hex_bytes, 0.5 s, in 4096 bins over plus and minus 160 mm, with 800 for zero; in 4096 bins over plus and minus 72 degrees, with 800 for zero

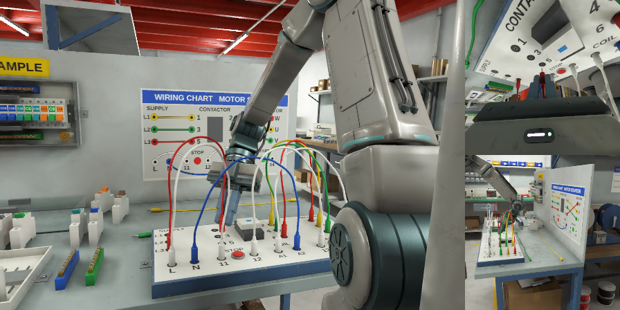R -14 217 562, -23 81 -53, 92 0 -40, 10. Base. Camera 292, 0 14 99, 100 -2 0

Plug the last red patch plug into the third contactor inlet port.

84280E8627FD7F3802FF7800800800
